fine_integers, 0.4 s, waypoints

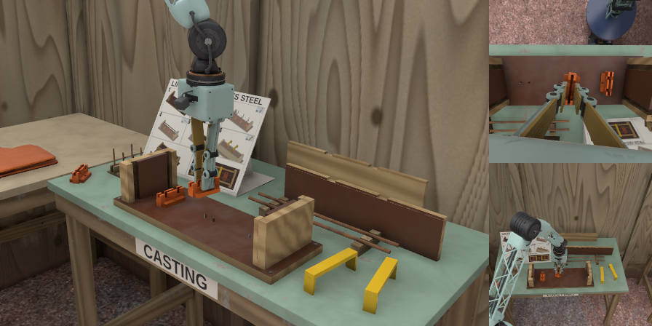R 552 -414 980, -1 2 -100, 14 99 2, 18. Base. Camera -268 -1282 1462, 70 63 -35, 67 -74 2
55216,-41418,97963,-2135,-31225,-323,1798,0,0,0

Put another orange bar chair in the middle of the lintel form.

55543,-42876,93184,9,-31413,-17,1037,9,-2,0
